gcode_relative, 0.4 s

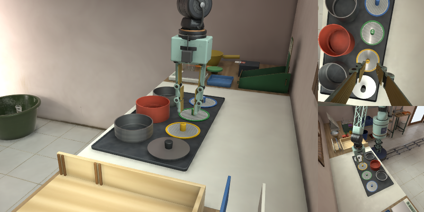R 615 -649 101, 0 0 -100, 0 -100 0, 44. Base. Camera -283 -877 487, 86 33 -39, 36 -93 1

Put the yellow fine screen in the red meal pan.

G91 G1 X1.6 Y5.6 Z-27.5
